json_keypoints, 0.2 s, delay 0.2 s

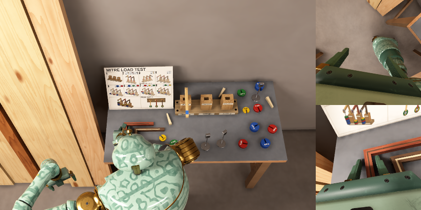R 522 -103 17, 66 -39 -64, -51 -86 0, 40. L 306 340 224, -7 0 -100, -9 -100 0, 110. Base. Camera -419 96 1961, 44 -21 -87, -50 -87 -5
{"right": {"points": [442.3, -55.6, 93.8, 536.9, -77.0, 17.1, 506.4, -128.7, 17.3]}, "left": {"points": [315.0, 339.5, 343.4, 300.5, 275.1, 224.0, 311.7, 404.6, 223.5]}, "base": [0.0, 0.0, 0.000]}

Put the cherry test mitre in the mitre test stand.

{"right": {"points": [442.5, -55.7, 90.6, 537.1, -76.9, 13.7, 506.7, -128.6, 13.9]}, "left": {"points": [315.0, 339.3, 343.4, 300.4, 275.0, 224.0, 311.6, 404.5, 223.6]}}
